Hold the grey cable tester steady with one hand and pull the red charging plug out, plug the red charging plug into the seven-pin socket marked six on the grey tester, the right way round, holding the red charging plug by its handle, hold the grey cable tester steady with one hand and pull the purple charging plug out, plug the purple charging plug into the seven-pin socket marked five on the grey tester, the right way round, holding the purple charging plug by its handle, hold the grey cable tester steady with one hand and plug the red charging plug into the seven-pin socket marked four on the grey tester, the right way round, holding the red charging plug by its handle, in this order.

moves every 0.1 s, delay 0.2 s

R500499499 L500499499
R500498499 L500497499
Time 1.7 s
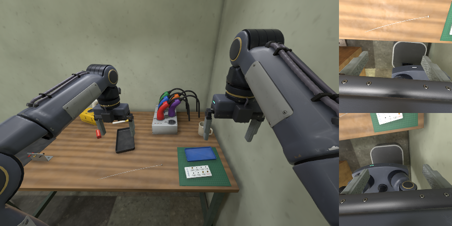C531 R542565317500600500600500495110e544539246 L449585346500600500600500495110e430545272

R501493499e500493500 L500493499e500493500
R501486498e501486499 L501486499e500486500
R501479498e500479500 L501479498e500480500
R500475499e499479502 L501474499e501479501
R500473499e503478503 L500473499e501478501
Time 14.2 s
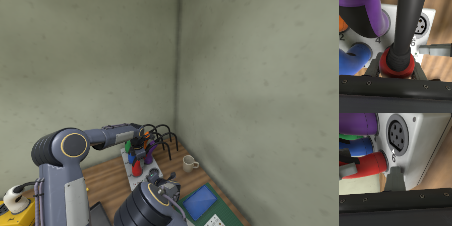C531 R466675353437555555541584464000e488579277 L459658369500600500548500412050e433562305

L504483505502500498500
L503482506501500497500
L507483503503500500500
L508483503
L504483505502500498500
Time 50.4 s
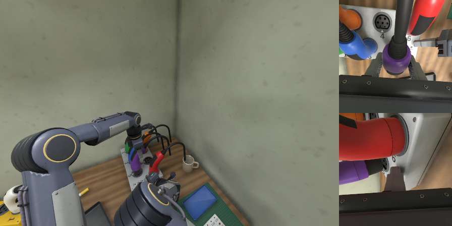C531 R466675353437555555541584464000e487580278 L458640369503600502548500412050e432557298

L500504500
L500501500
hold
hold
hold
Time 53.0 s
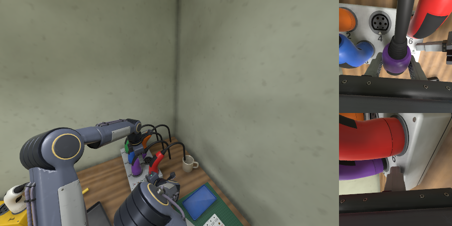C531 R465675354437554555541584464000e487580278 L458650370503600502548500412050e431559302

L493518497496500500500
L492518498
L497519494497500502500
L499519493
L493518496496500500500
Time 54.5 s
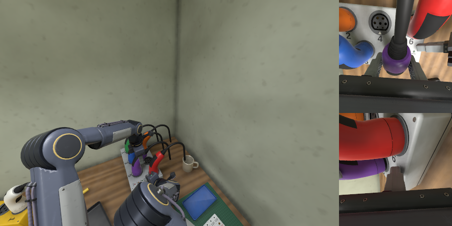C531 R465675354437554555541584464000e487580278 L458651369502600503548502412050e432559302

L499519493
L493519496496500499500
L492519497495500498500
L497519494497500502500
hold
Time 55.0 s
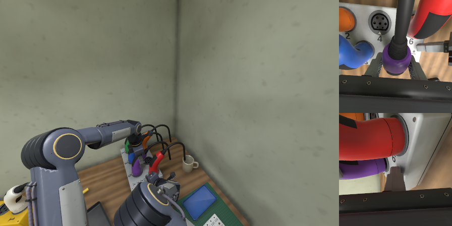C531 R465675354437554555541584464000e487580278 L457652370505600502548499412050e431559302

L493519496496500500500
hold
L497519494498500502500
L498519493
L493519496496500500500
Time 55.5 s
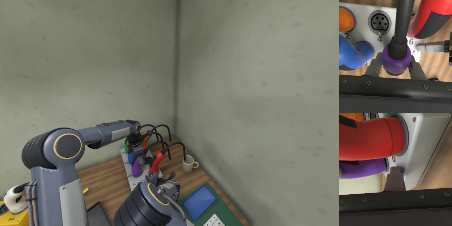C531 R466675354437554555541584464000e487580278 L457652370505600502548499412050e431560303

hold
L497519494497500502500
L498519493
L493519496496500500500
L491519497495500497500
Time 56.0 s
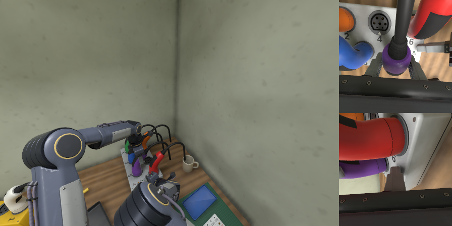C531 R466675354437554555541584464000e487580278 L458653369502600503548501412050e431560303

L493519495496500500500
L496519494498500503500
hold
hold
hold
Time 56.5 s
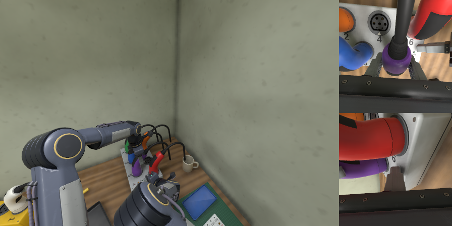C531 R465675354437554555541584464000e487580278 L458653370504600502548500412050e431560303

L495519494497500502500
L497519493498500503500
L496519493497500502500
L491519496495500499500
L490519496495500498500
L493520495496500500500
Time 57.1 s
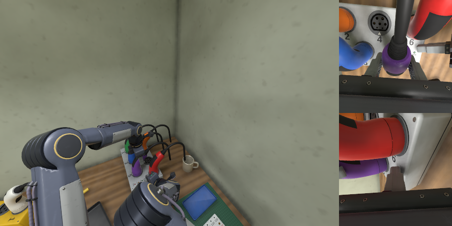C531 R466675354437554555541584464000e487580278 L458653369503600503548502412050e432559302

L495519494497500503500
hold
L495519494
hold
hold
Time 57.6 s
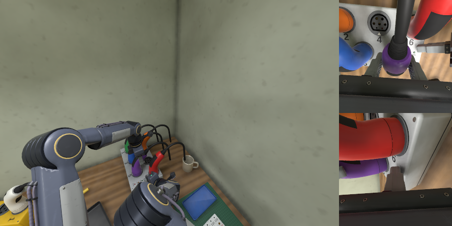C531 R465675354437554555541584464000e487580278 L458653370504600502548500412050e431560303

L497511497498500501500
L500505499500500500523
L500503499
hold
hold
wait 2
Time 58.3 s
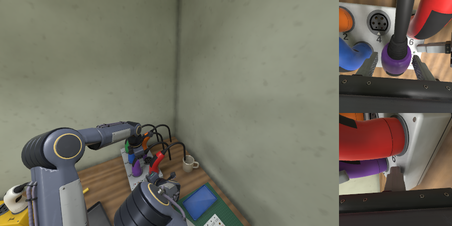C531 R466675353437555555541584464000e488580277 L458654369504600502548500412073e432560302

L501499500
L501494500
L501486500
L500473500499500501500
L500460500499500502500
L501452500499500502500
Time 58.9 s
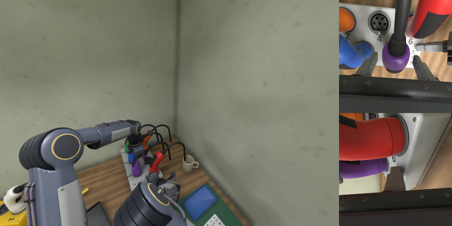C531 R466675353437555555541584464000e487580277 L458650369504600502548500412073e432559301

L502450500499500502500
L507459500499500502500
L514469500499500502494
L526483500
L537492500499500501489
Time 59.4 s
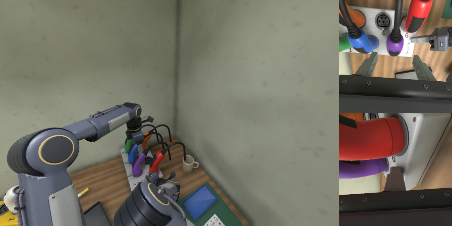C531 R466675354437555555541584464000e487580278 L459629369501600501548500412073e433555296

L545498500500500500500
L545502499500500500487
L536509499
L524516500
L512519500
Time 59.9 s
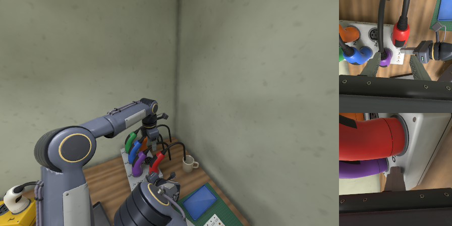C531 R466675353437555555541584464000e487580278 L479624369500600500548500412060e442555300

L505516500
L501510500
hold
hold
hold
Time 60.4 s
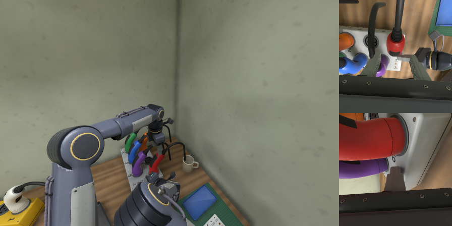C531 R466675353437555555541584464000e487580278 L484631369500600500548500412060e445557302

L500506500
L500514500
L500525500
L500532501
L500536500
L500534500
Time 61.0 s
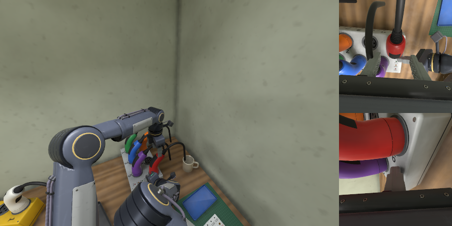C531 R466675353437555555541584464000e487580278 L483636369500600500548500412060e445558304

L500528500
L500521500
L500510500
L500504500
hold
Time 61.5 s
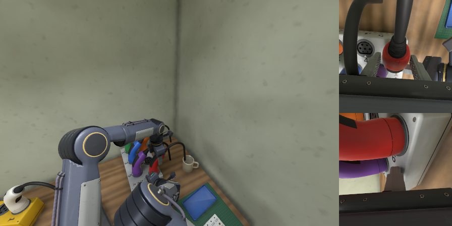C531 R466675353437555555541584464000e487580277 L483651369500600500548500412060e446562308

L500500500500500500460
L500500500500500500460
L500500500500500500460
hold
L500500500500500500460
L501500500500500500490
L501500500500500500490
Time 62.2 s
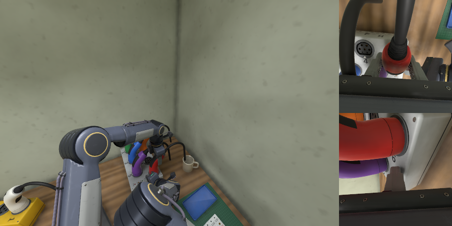C531 R466675353437555555541584464000e487580278 L483653369500600500548500412050e446562308

L501500500500500500490
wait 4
L502497501500500499500
L503490503501500499500
L505485504502500499500
L507483502503500500500
L506483503
L502483505501500497500
hold
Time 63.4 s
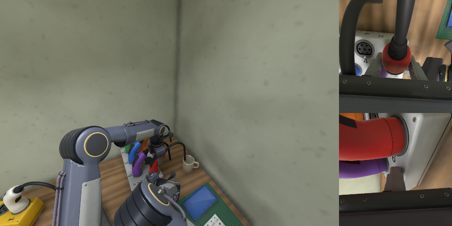C531 R466675353437555555541584464000e488579277 L484652368499600501548501412050e447562307

L506483503503500500500
hold
L504483504502500498500
hold
L506483502503500500500
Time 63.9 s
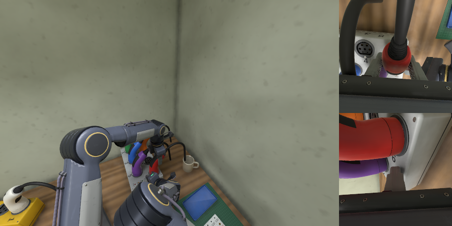C531 R466675353437555555541584464000e488580277 L484652368499600500548501412050e447562307

L508483502504500501500
L504483504502500498500
hold
L506483502503500500500
hold
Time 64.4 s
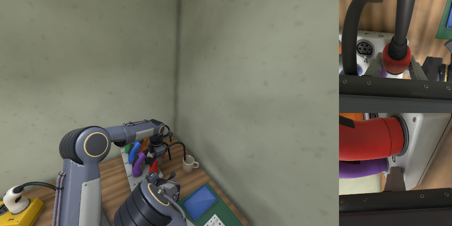C531 R466675353437555555541584464000e488580277 L483652369500600499548499412050e446562307

L503483505502500498500
L502483505
L506483502503500499500
hold
L504483505501500498500
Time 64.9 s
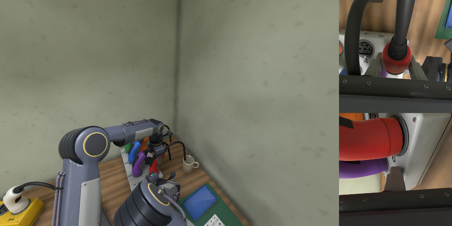C531 R466675353437555555541584464000e488580277 L483652369501600499548499412050e446562308

hold
L506483502503500500500
hold
L503483504502500498500
hold
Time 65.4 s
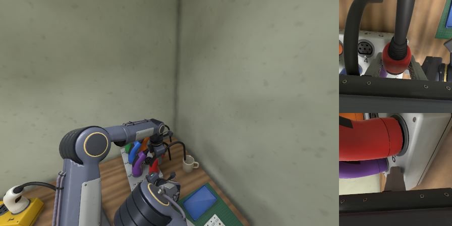C531 R466675353437555555541584464000e488580277 L484652368499600500548501412050e446562308

L507483502503500500500
L508483501504500501500
L503483504502500498500
L502482505
L506483502503500500500
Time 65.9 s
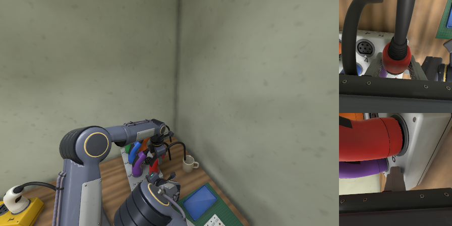C531 R466675353437555555541584464000e488580277 L484651368499600500548501412050e447561307

L508483501504500501500
L503483505502500497500
L502482506
L507483502503500500500
L508483501
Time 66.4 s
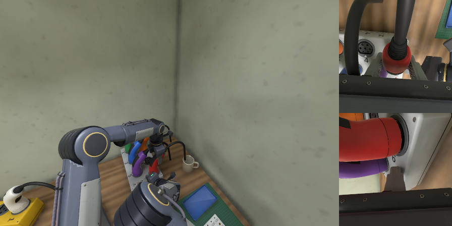C531 R466675353437555555541584464000e488580277 L483651369501600499548499412050e446561307

L503482505502500498500
L502482506
L507483502503500500500
L508483501
L503483504502500497500
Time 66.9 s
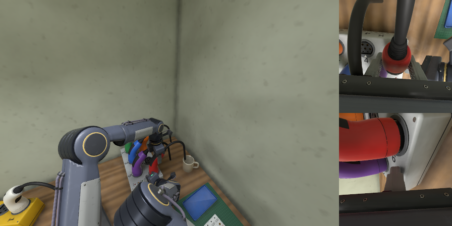C531 R466675353437555555541584464000e488580277 L483651369501600499548499412050e446562307

hold
L507483502503500500500
L508483501
L503482505502500497500
hold
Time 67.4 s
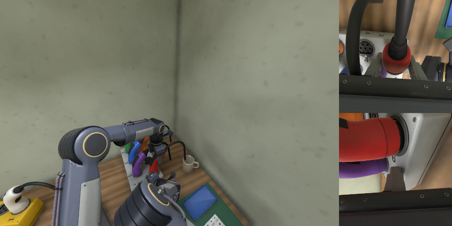C531 R466675353437555555541584464000e488580277 L484651368498600500548501412050e446561307

L507483502503500500500
L509483501
L503482505502500497500
L501482506
L506482502503500500500
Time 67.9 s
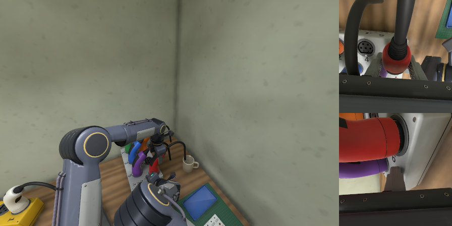C531 R466675353437555555541584464000e488580277 L484650368498600500548501412050e447561307

hold
L503483504502500498500
hold
L506483502503500500500
L508483501504500501500
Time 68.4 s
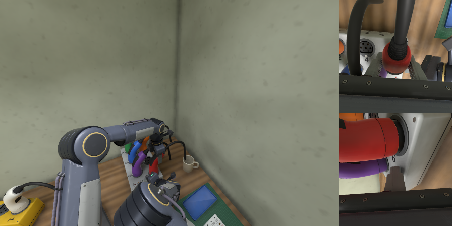C531 R466675353437555555541584464000e488580277 L483650369500600499548499412050e446561307

L503482505501500497500
hold
L507483502503500500500
L508483500
L503482504502500497500
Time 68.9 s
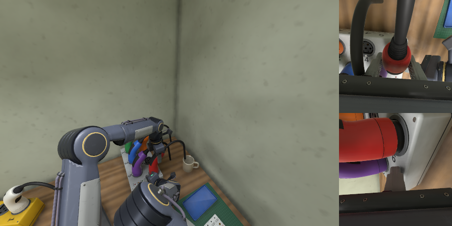C531 R466675353437555555541584464000e488580277 L483650369501600498548498412050e446562307

hold
L507483502503500500500
L508483501
L503482505502500497500
hold
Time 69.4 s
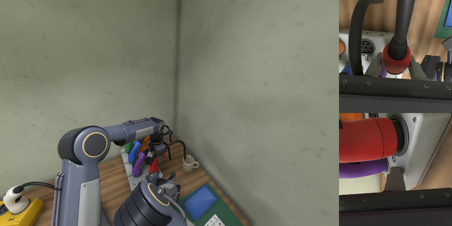C531 R466675353437555555541584464000e488580277 L484649368498600500548501412050e446561307

L507483502503500500500
L508483501
L503482504502500497500
hold
L507483502503500500500
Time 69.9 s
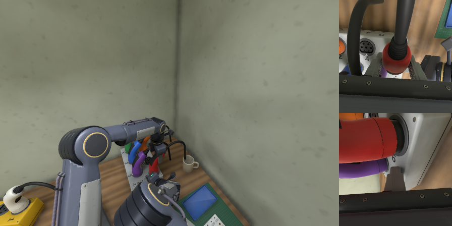C531 R466675353437555555541584464000e488580277 L484649368498600500548501412050e447561306

L509483501
L503483505502500497500
hold
L507483501504500500500
L509485500
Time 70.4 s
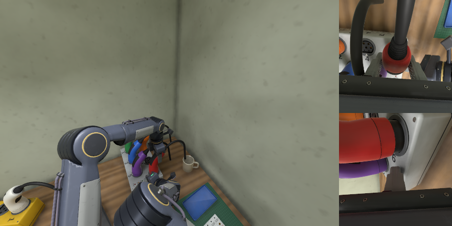C531 R466675353437555555541584464000e487580277 L483648369499600500548500412050e446561307

L502487504502501497500
L495489505498500495500
L495491500499500498500
L499492496501500502500
hold
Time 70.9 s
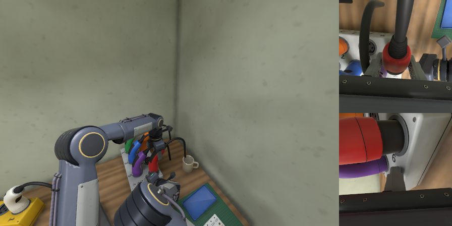C531 R466675353437554555541584464000e487580278 L483644370503600499548498412050e445560306

hold
hold
L500493500
L500485500500500499500
L501470500501500498500
L501459499502500497500
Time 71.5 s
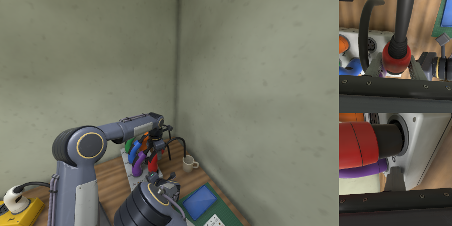C531 R466675353437554555541584464000e487580277 L483642369500600500548500412050e445559305

L500449496505500497500
L499446493507500498500
L498443490510500498500
L499443489510500498500
L498444489510500498500
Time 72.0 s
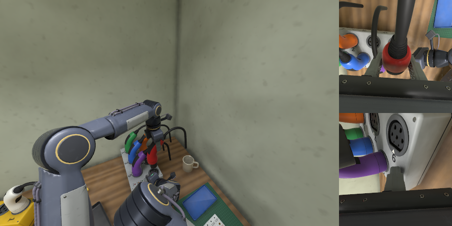C531 R466675353437554555541584464000e487580278 L483621367504600506548504412050e442553297

L498448491510500499500
L495454497509500499500
L493466506507500499500
L488477519504500499500
L483486529
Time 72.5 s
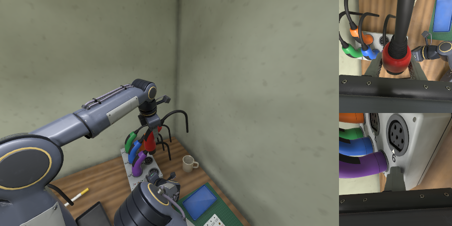C531 R466675354437554555541584464000e487580278 L482594363506597524548518414050e438547283

L480497537
L481507539
L485518535497500500500
L490528527494500501500
L496541521491500502500
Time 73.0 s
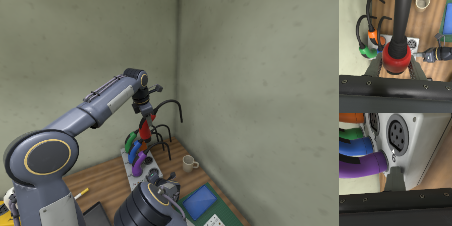C531 R466675353437555555541584464000e487580277 L473590377507596526548520415050e440550291

L500549516490500502500
L503553514489500501500
L503552512489500501500
L503551509492500501500
L501550506495500501500
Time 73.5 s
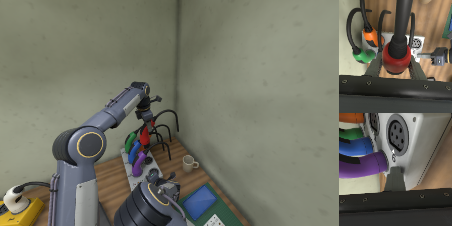C531 R466675353437555555541584464000e487580277 L471611388505599511548507413050e445562308

L501541503
L500533500
L500525499500500500500
L500521499
L501516500
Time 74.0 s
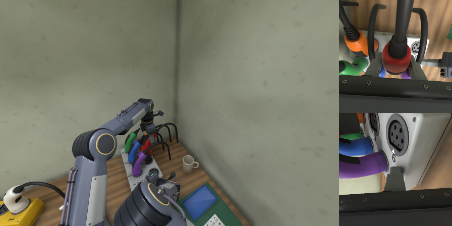C531 R466675353437555555541584464000e487580277 L471635391503600502548500412050e446570315

L501510500
L500507500
L500506500
hold
hold
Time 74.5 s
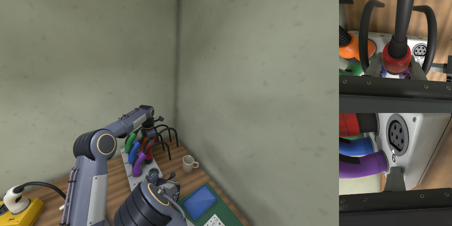C531 R466675353437555555541584464000e487580277 L471643391503600502548500412050e445572317

hold
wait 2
L500502499
L499509498500500500500
L499515498499500500500
L498517497
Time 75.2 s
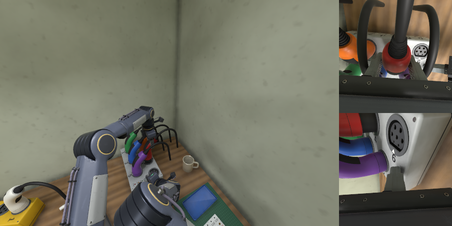C531 R466675353437555555541584464000e487580277 L471644391503600502548500412050e445572317

L498519497498500501500
L497518496
L498518495497500502500
L500518494498500503500
L498519495497500502500
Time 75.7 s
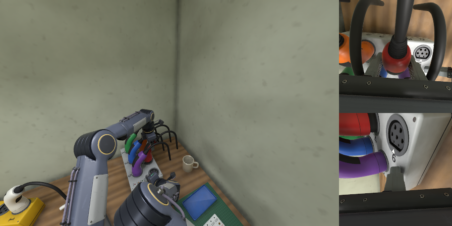C531 R466675354437554555541584464000e487580278 L471649391503600502548501412050e444573318

L492519498495500497500
L492519498
L498520495497500502500
hold
L494519497496500500500
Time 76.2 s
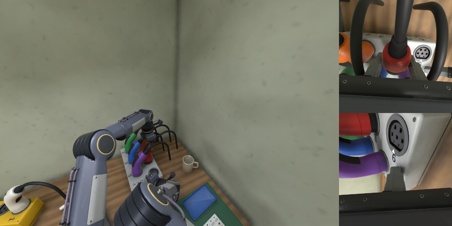C531 R465675354437554555541584464000e487580278 L470649391505600502548499412050e443573318

L492519498
L498519495497500502500
L500520494
L494520497496500500500
L492519498
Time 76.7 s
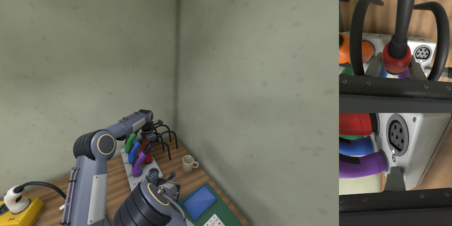C531 R466675354437554555541584464000e487580278 L471649391504600502548500412050e444573318

L498520495498500502500
hold
L494520497496500500500
hold
L498520495497500502500
